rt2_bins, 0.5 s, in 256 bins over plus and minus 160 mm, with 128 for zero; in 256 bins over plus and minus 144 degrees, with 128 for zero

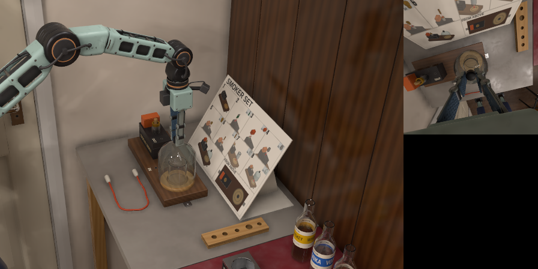R 663 95 202, 0 -1 -100, 2 -100 1, 25. Base. Camera 107 -1345 1261, 33 76 -56, 92 -38 3

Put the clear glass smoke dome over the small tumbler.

0 129 128 116 128 128 128 224 128 128 128
